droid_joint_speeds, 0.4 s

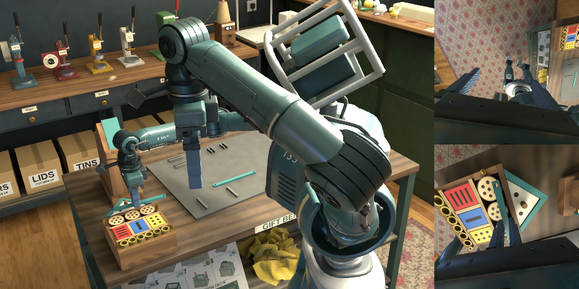R joints 62 44 -60 84 -110 97 14, 523 -288 110, 0 0 -100, 32 -95 0, 11. L joints 163 41 -119 92 -38 112 -133, 327 228 535, 0 0 -100, 0 -100 0, 110. Torso joints 490. Base. Camera 319 911 935, -4 -88 -48, -100 8 -5

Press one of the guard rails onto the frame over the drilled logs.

[0.08, -0.18, -0.05, -0.19, -0.03, -0.01, -0.16, 1.00, 0.00, 0.00, 0.00, 0.00, 0.00, 0.00, 0.00, 0.00, 0.000, 0.000, 0.000, 0.000]
